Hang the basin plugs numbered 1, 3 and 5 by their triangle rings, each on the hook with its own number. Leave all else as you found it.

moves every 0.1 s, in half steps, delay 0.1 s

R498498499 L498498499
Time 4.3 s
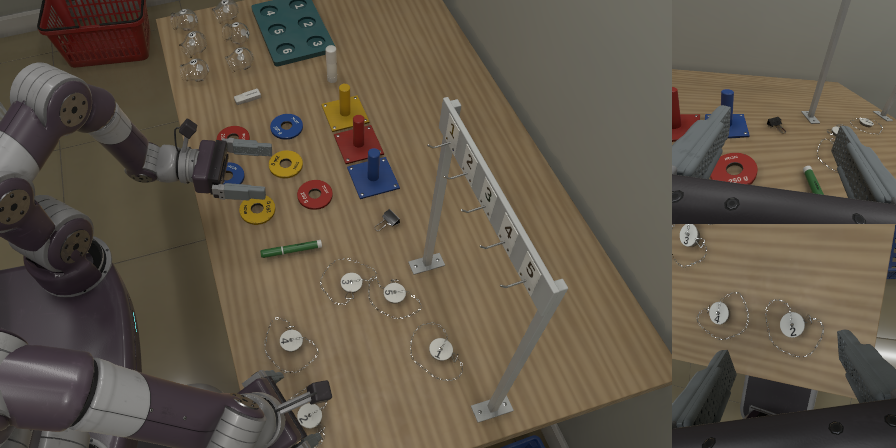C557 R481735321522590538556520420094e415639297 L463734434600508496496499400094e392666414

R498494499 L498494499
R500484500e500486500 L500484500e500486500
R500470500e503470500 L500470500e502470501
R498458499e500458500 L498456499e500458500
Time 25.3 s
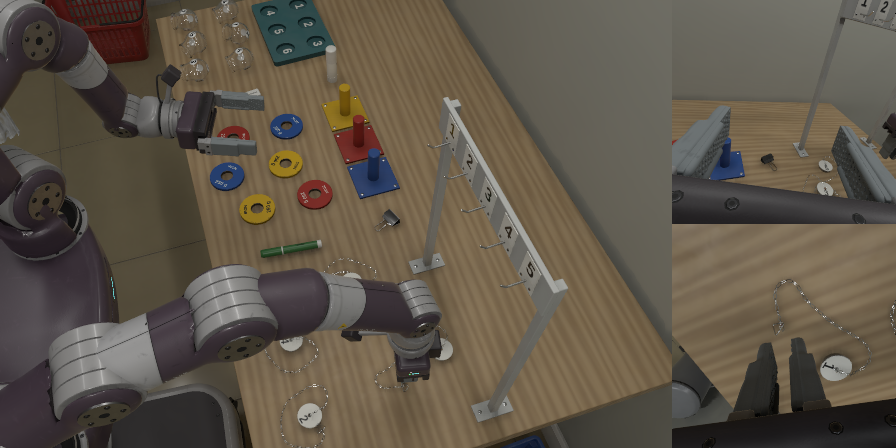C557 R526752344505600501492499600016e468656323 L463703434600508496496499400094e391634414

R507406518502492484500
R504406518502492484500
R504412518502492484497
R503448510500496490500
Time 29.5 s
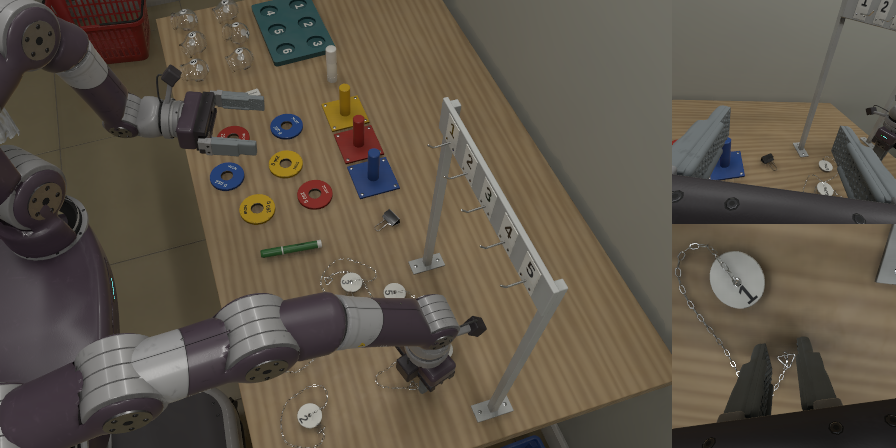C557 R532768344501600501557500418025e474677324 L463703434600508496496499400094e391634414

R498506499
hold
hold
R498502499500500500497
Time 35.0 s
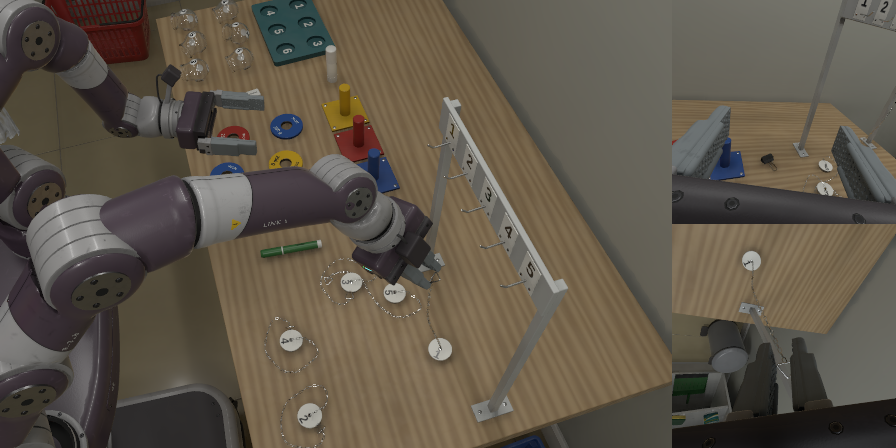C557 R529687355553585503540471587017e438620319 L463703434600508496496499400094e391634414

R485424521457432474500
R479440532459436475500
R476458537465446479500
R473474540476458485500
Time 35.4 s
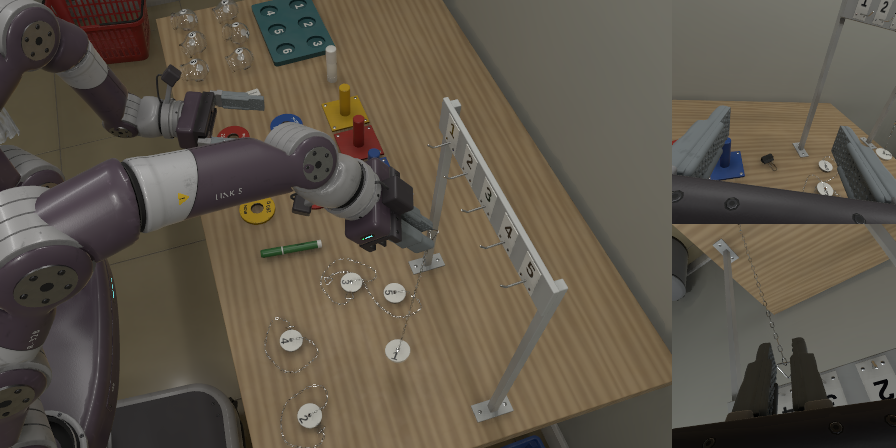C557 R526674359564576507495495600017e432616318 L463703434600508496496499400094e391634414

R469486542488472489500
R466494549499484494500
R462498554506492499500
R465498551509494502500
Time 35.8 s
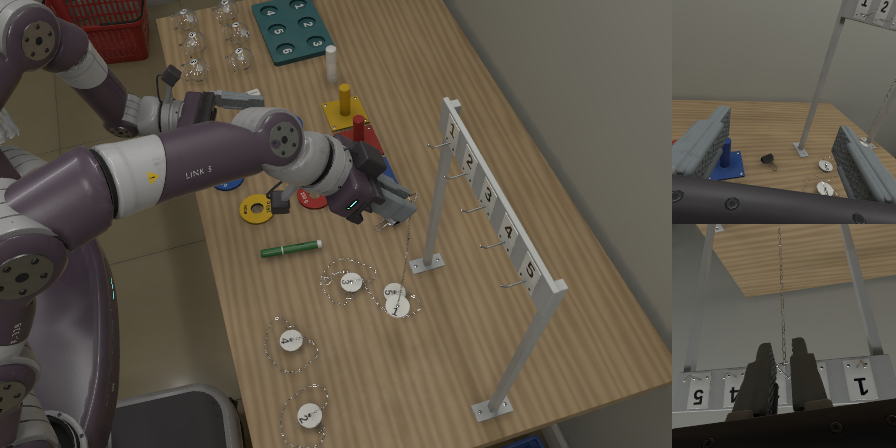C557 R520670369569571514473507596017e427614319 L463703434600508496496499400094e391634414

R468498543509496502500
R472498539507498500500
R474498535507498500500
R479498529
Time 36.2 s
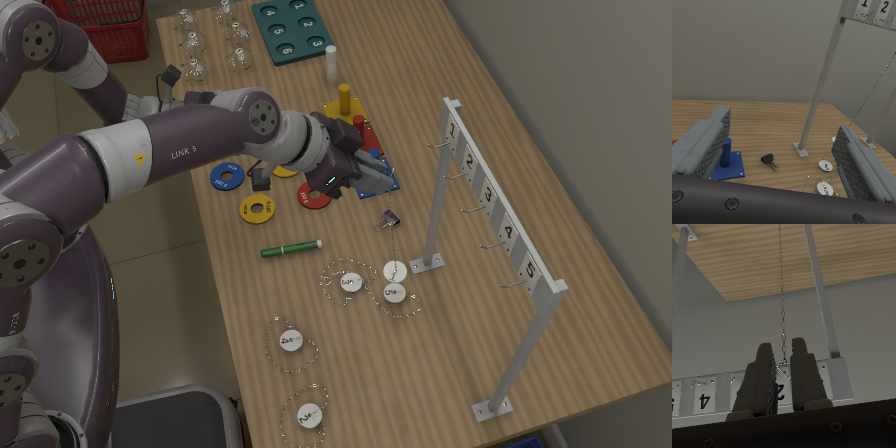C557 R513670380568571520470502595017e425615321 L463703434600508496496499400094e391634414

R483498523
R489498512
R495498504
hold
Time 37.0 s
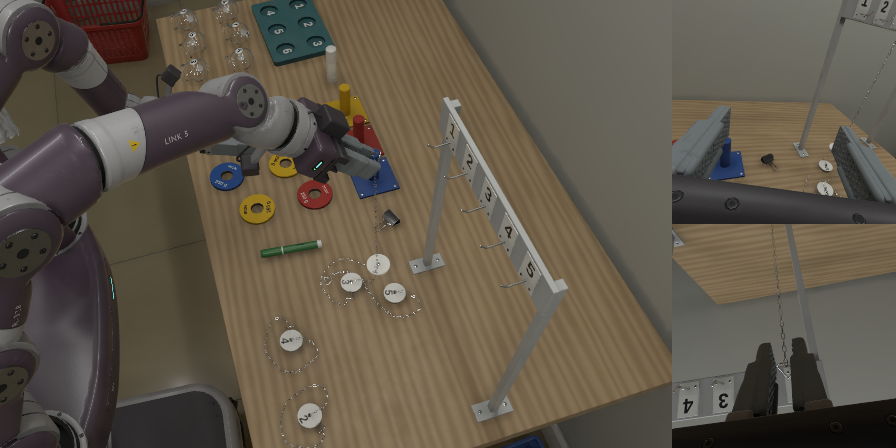C557 R509670386567571522469500595017e424615323 L463703434600508496496499400094e391634414

R513500502
R521500505
R527500507
R525498506
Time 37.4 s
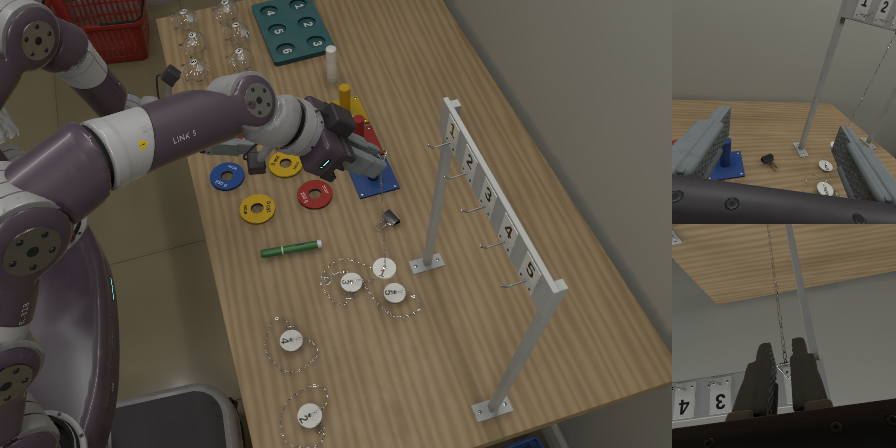C557 R512671387567571521469500595017e426616325 L463703434600508496496499400094e391634414

R519498504
R516498505
R518498506
R524498508
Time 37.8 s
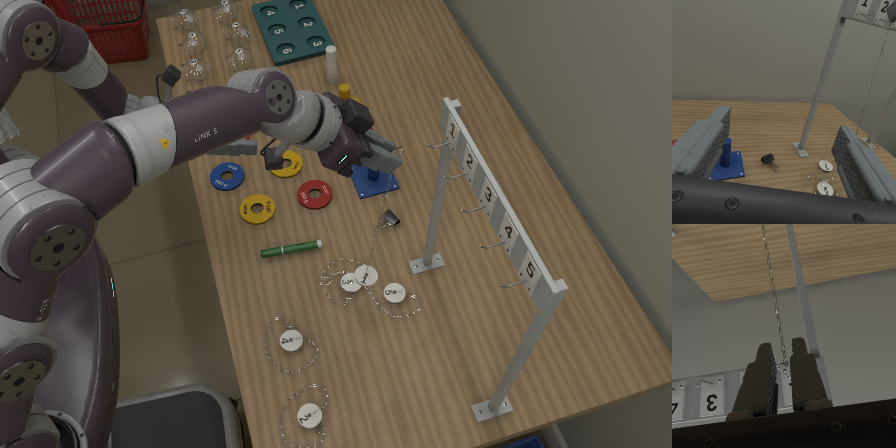C557 R517671389567571521469500595017e430619328 L463703434600508496496499400094e391634414

R527498507
R522500504
R512498501
R503496500
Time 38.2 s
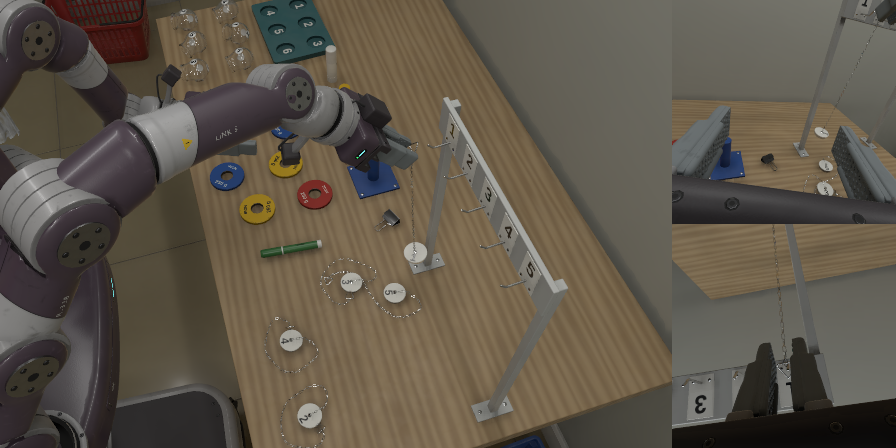C557 R523671391567571521469500595017e434622330 L463703434600508496496499400094e391634414

hold
hold
hold
hold
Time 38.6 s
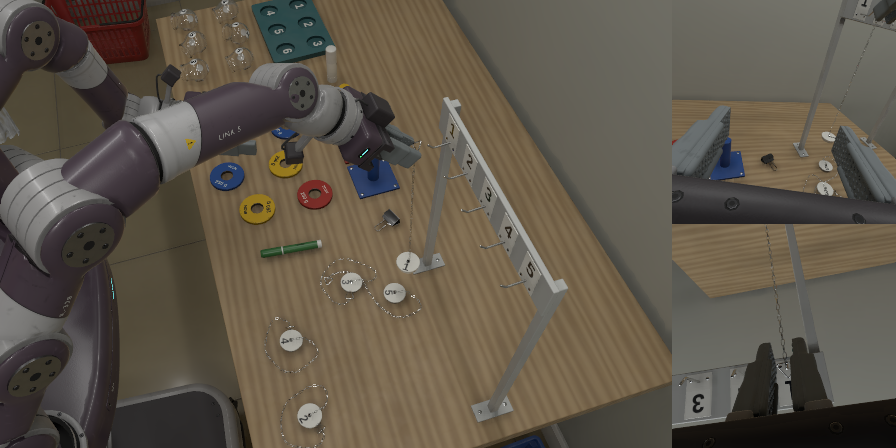C557 R524671391567571522469500595017e434623331 L463703434600508496496499400094e391634414

R505498496
R511498498
R514500501
R513502502
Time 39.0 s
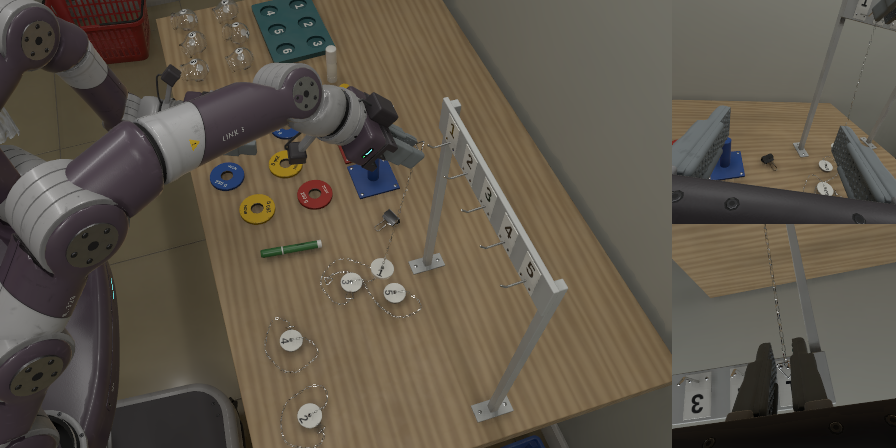C557 R525671391567571521469500595017e436624331 L463703434600508496496499400094e391634414

R512506501
R510506500
R508508499
R507508500
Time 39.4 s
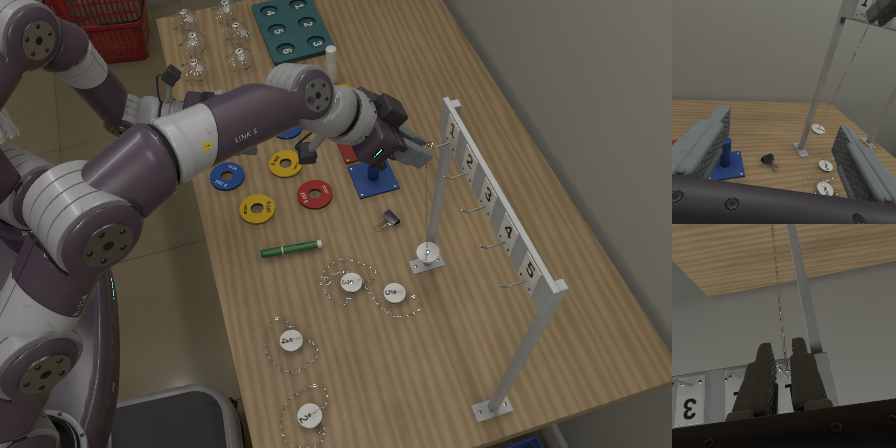C557 R528673392567571522469500595017e438626333 L463703434600508496496499400094e391634414

R507506500
R506504499
R501502498
R500500497
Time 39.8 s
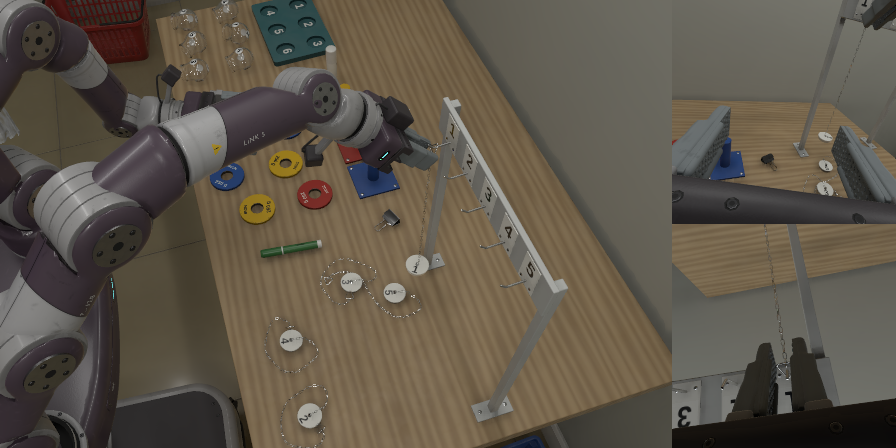C557 R530674392567571522469500595017e439627333 L463703434600508496496499400094e391634414

hold
R498500496500500500513
hold
R498498499
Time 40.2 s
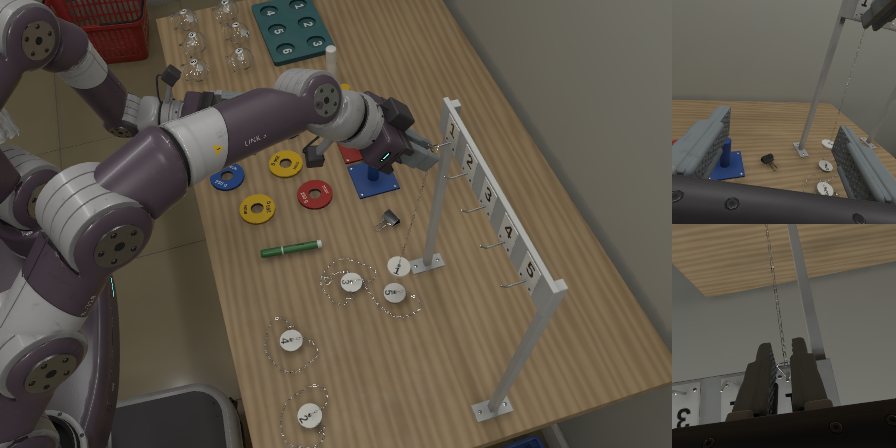C557 R530675392567571522469500595021e440627334 L463703434600508496496499400094e391634414

hold
hold
hold
hold
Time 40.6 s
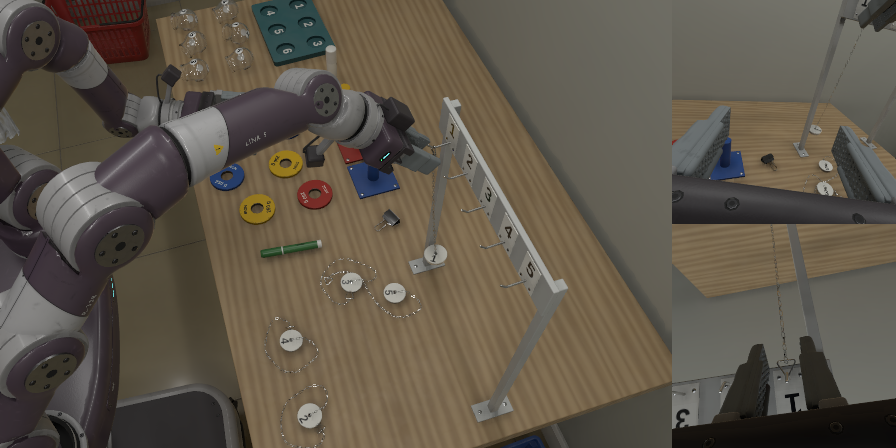C557 R530675393567571521469500595030e440628334 L463703434600508496496499400094e391634414

R488498493
R476498489
R457496484
R445498474500498500500
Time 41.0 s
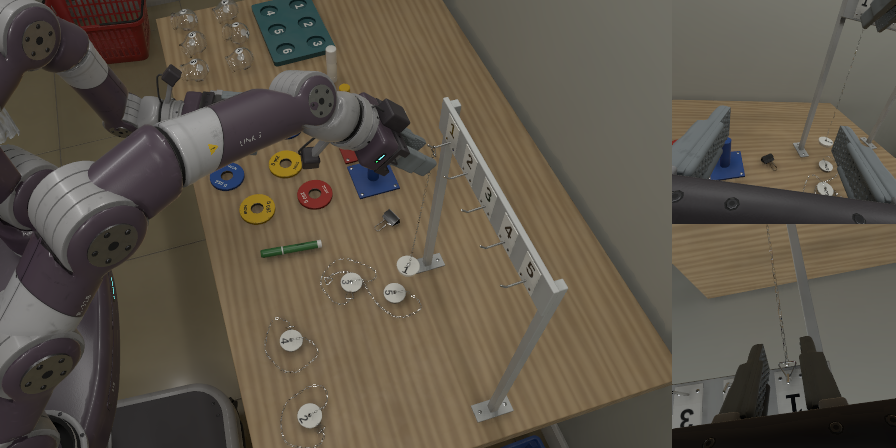C557 R528675392567571522469500595030e438626333 L463703434600508496496499400094e391634414

R446508455494492501500
R457520436484486501522
R473536405473476503500
R483552381466468505500
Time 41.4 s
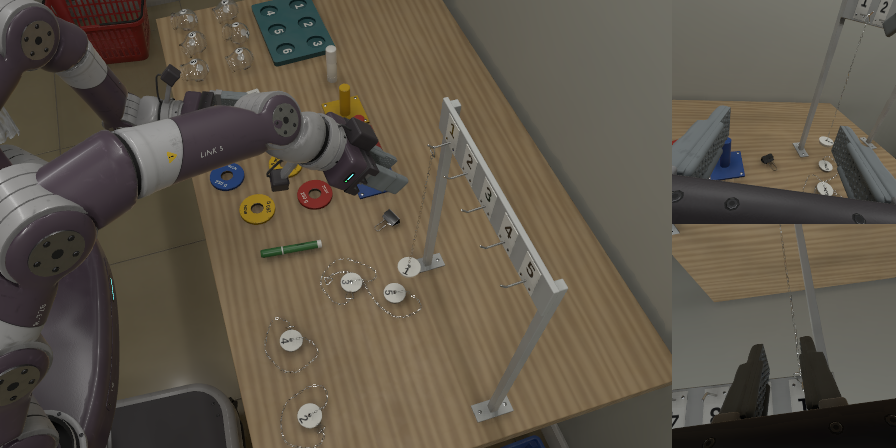C557 R517677383567571522464505593031e429618325 L463703434600508495496499400094e391634414

R488560367465462507500
R488560364462460507500
R488560367464462508500
R488560367464460508500
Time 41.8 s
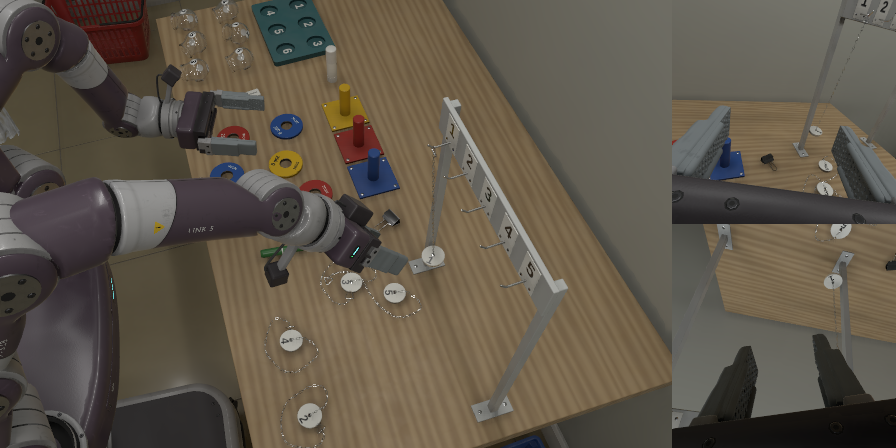C557 R515689357559578520440526576052e427613313 L463703434600508495495499400094e391634414

R489560373467458508500
R489558383470458507500
R493550408471460506500
R495538439475464504500
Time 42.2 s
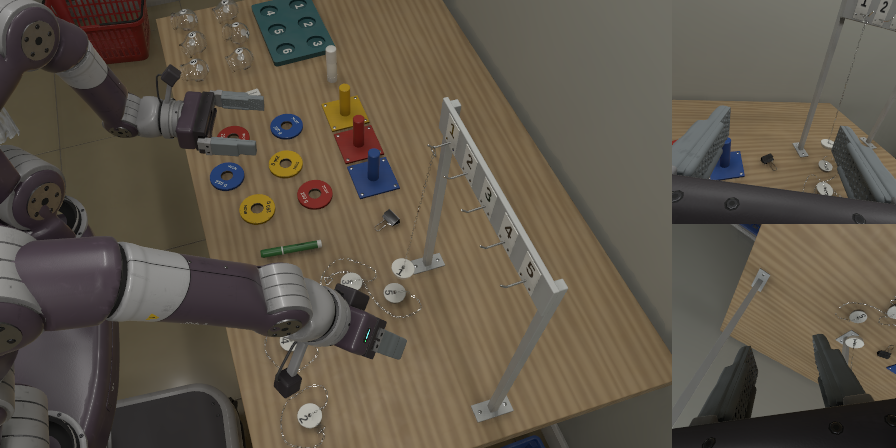C557 R513702330549585517419537546052e429613305 L463703434600508495495499400094e391634414

R497526468482474501500
R497512488490486500500
R498504496496494499500
hold
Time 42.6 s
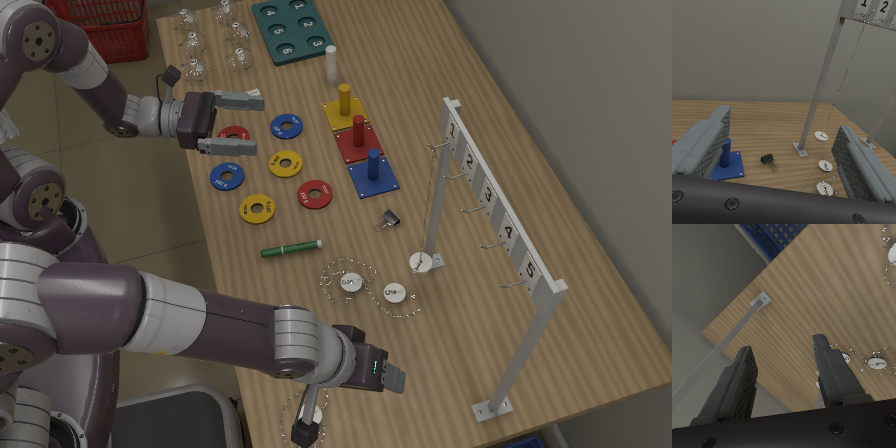C557 R512708322545588515412541524052e432615303 L463703434600508496496499400094e391634414

hold
hold
hold
L500500500497500500500
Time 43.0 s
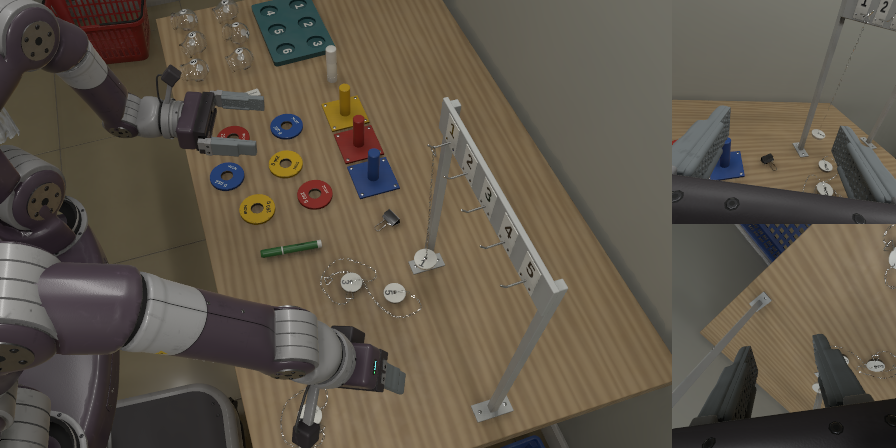C557 R512708322545588514412541523052e432615303 L463703434600508496496499400094e391634414

L505504504492498504500
L510508510485496507500
L517514515477492511500
L523520519469490515500
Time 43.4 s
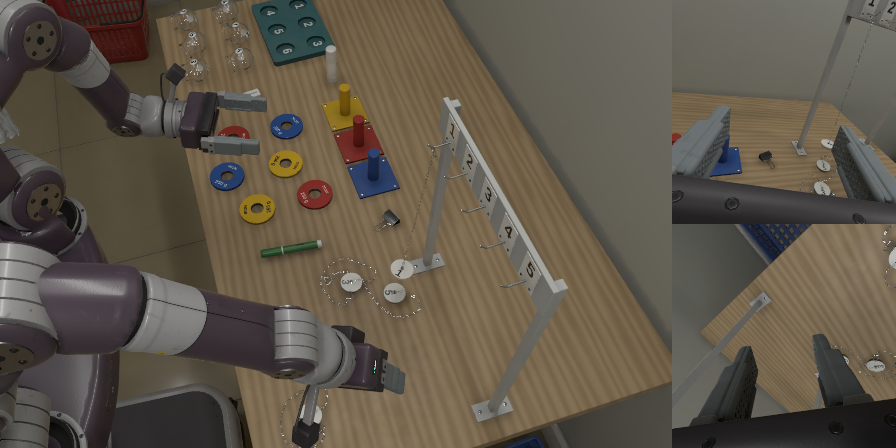C557 R512708322545588514412541523052e432615303 L464704435599510496497493400094e392634414

L528528523461486516500
L533532527454482518500
L539538528447476521500
L541542528439472522500
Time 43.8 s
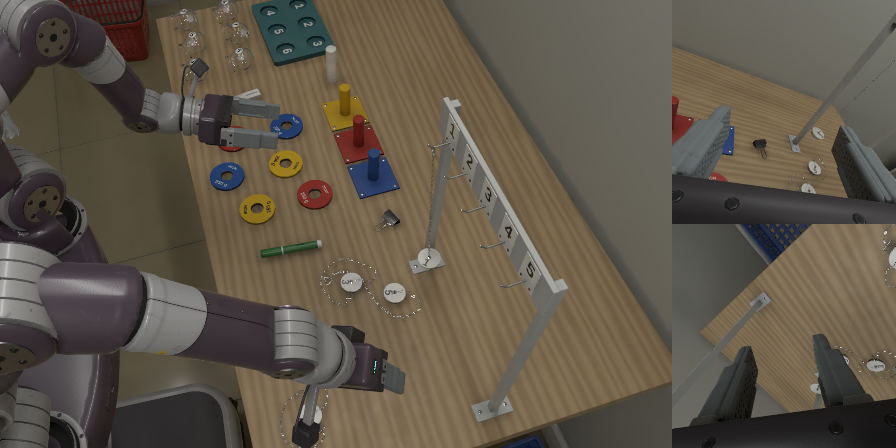C557 R512708322545588514412541523052e432615303 L471710440598522502509466407094e397634416

L545548526433466523500
L548554523428458524500
L548556516423452523500
L547560507421444523500
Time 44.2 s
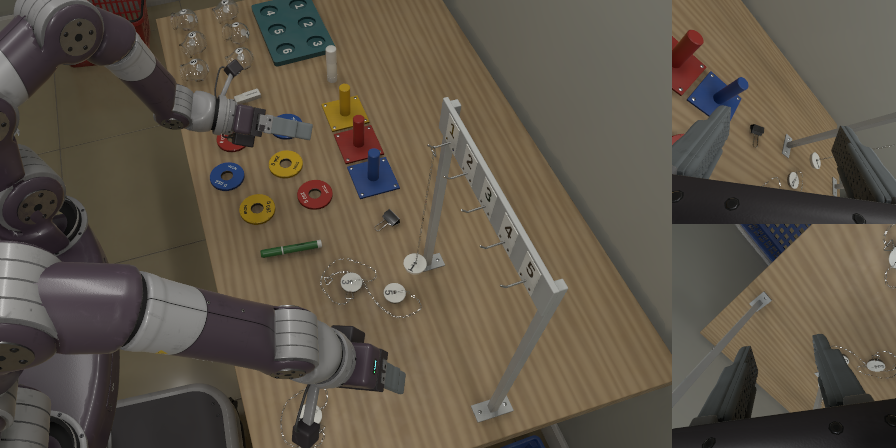C557 R512708322545588514412541523052e432615303 L481721446591540510538430439094e407635418

Re500502500 L547564497419438522500e564508495
L545568483417432521500e568514488
Re503500500 L539570471419426522500e566516481
Re500502500 L534568461420418521500e566518474
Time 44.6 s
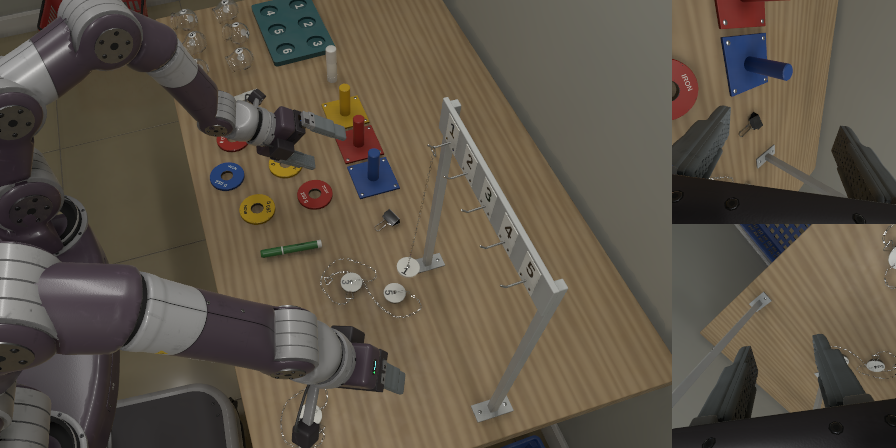C557 R512708322545588514412541523052e432615303 L492736446576563516562422511094e420638418

L528562451425412521500
L525554446429408519500
L520544445435406517500
Re503502500 L514536443438404517500e546520472
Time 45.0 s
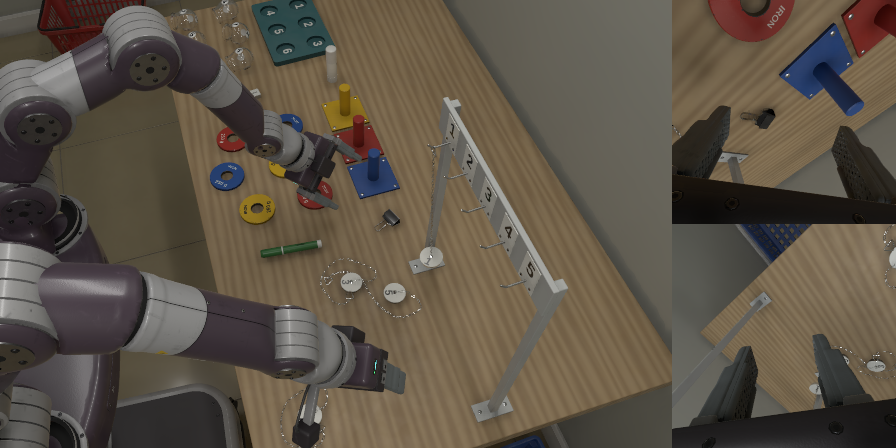C557 R513708322545588514412541523052e432615303 L499751435550585517531464588094e435644410

R497498500e503504500 L511528438443404517500e543518475
Re502504501 L509522430449404519500e539518471
L507516423453408520500e531522471
Re502502501 L504510416455414521500e527520473
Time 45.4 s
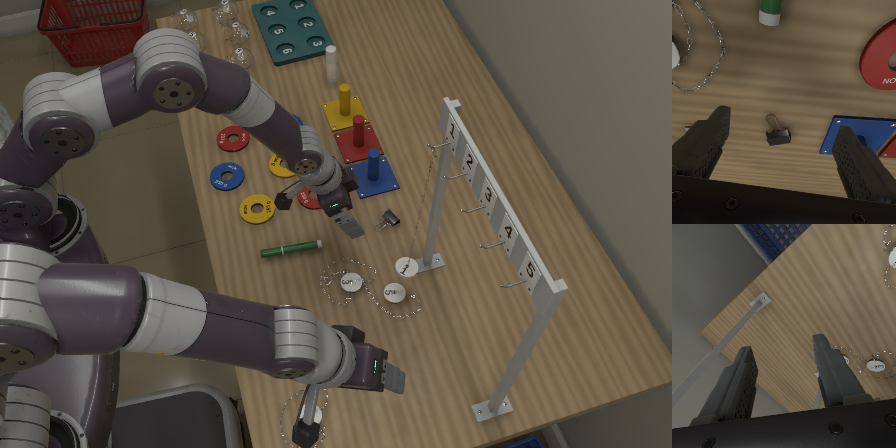C557 R512708322545588514412541523052e432615303 L502757423531595510471499596094e442647406

Re502504501 L501506414459420522500e526520475
L497502416465428524500
L497498420471438523500
L497496426475444521500
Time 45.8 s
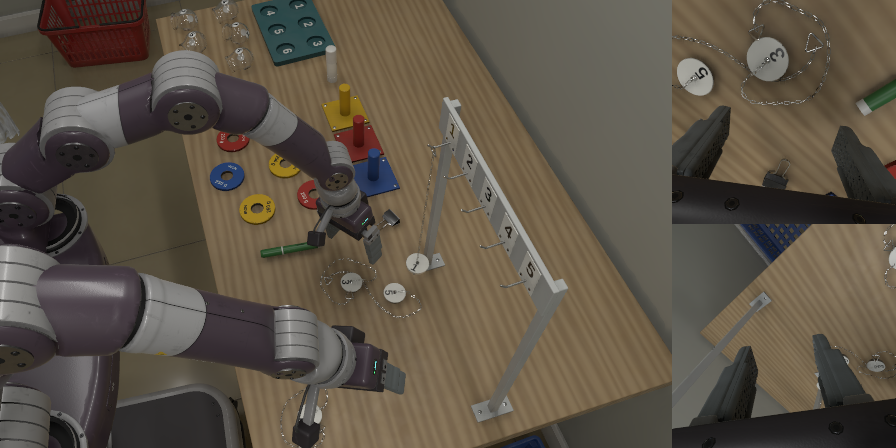C557 R512708322545588514412541523052e431615303 L502759405512599495420512559094e447651400

L496496435480454520500
L493494445483462517500
L493492455487470515500
L495494469489478512500
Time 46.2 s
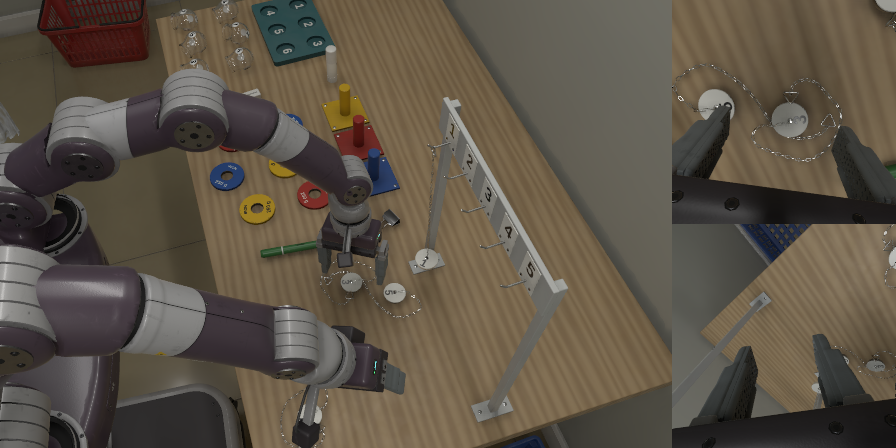C557 R512708322545588514412541523052e431615303 L502758391501599483403505525094e450654395

L497496480492488507500
hold
hold
L497498500500500500500
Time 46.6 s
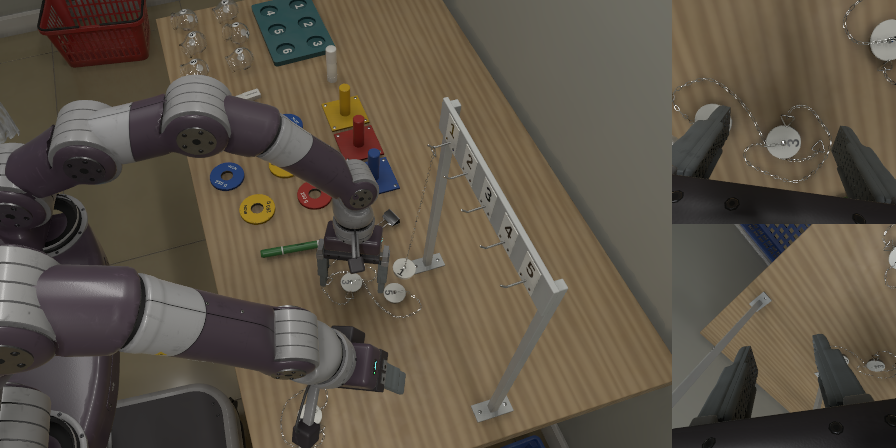C557 R512708322545588514412541523052e431615303 L501757386497597478401500514094e450655394

hold
hold
L497506500500500500460
L495516496500500500460
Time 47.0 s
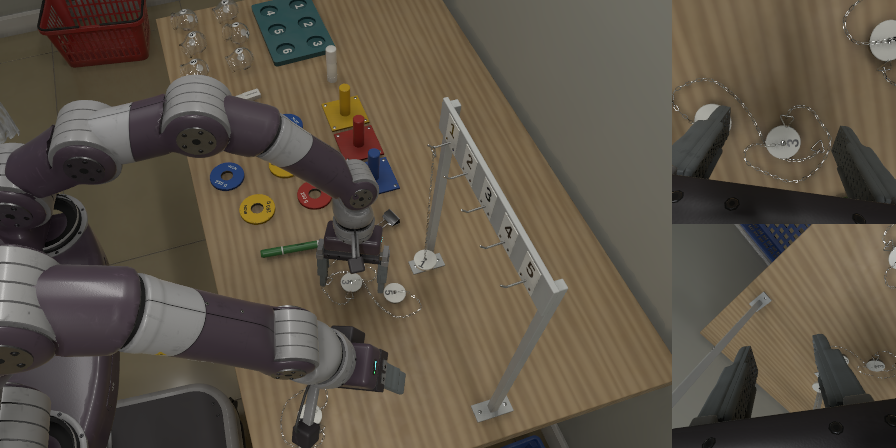C557 R512708322545588514412541523052e431615303 L501757386497597478401500514094e450655394

L492528494500502500460
L492536491501502498469
L492540491
L493538492
